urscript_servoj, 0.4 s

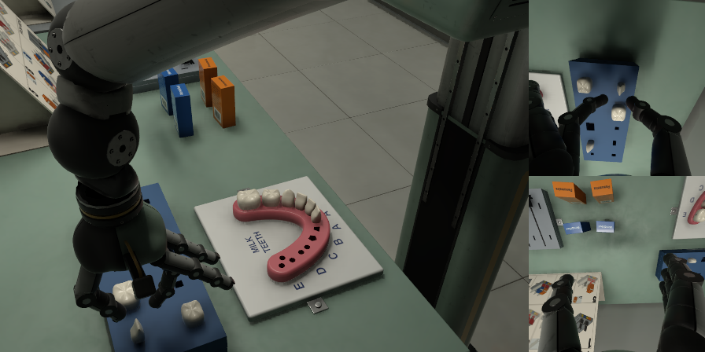R joints -38 130 39 124 -67 21 64, 442 -301 271, 0 0 -100, 0 100 0, 126, tips 0 -75 145, 23 74 147, 0 74 147, -23 74 147. L joints 103 21 -127 82 -59 17 -31, 594 165 111, -2 -1 -100, 100 -4 -1, 26, tips 0 23 145, 23 -103 129, 0 -21 147, -23 -101 131. Torso joints 831. Base. Camera 633 580 599, -35 -71 -61, -90 44 0
servoj([-0.6607, 2.2717, 0.6794, 2.1643, -1.1650, 0.3737, 1.1191]) # right
rq_move(0) # right
set_thumb([0.000, -0.075, 0.145]) # right
set_index([0.023, 0.074, 0.147]) # right
set_middle([0.000, 0.074, 0.147]) # right
set_ring([-0.023, 0.074, 0.147]) # right
servoj([1.7918, 0.3689, -2.2130, 1.4386, -1.0355, 0.2883, -0.5357]) # left
rq_move(203) # left
set_thumb([0.000, 0.023, 0.145]) # left
set_index([0.023, -0.103, 0.129]) # left
set_middle([0.000, -0.021, 0.147]) # left
set_ring([-0.023, -0.101, 0.131]) # left
set_torso([0.831])
set_base([0.000, 0.000, 0.0000])

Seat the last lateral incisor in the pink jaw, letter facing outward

servoj([-0.6639, 2.2709, 0.6780, 2.1646, -1.1628, 0.3702, 1.1189]) # right
servoj([1.6880, 0.3571, -2.1792, 1.3522, -1.0330, 0.2267, -0.5816]) # left
rq_move(202) # left
set_thumb([0.000, 0.024, 0.145]) # left
set_index([0.023, -0.103, 0.128]) # left
set_ring([-0.023, -0.103, 0.129]) # left
set_torso([0.832])
set_base([0.000, 0.000, -0.0004])
